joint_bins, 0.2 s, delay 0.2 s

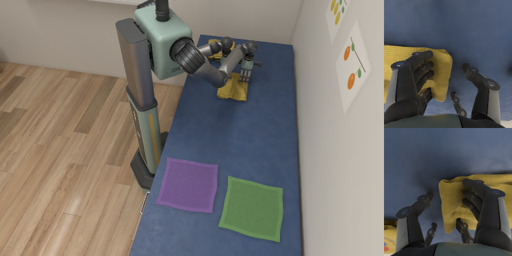R joints 36 -10 -31 64 49 -108 111, 592 -32 805, -5 2 -100, -62 -78 2, 59, tips 0 -39 145, 23 37 146, 0 38 147, -23 38 147. L joints 11 -7 -20 99 -2 -107 -107, 508 52 807, 7 -6 -100, 63 78 0, 58, tips 0 39 145, 23 -37 147, 0 -37 147, -23 -37 147. Torso joints 749. Base. Camera -447 -1183 2071, 31 56 -77, 88 -48 0

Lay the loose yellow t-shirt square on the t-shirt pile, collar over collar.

128 128 128 128 128 128 128 119 128 128 128 128 128 128 128 128 128 128 128 128 128 128 128 128 128 128 128 121 128 128 128 128 128 128 128 128 128 128 128 128 128 128 128 128
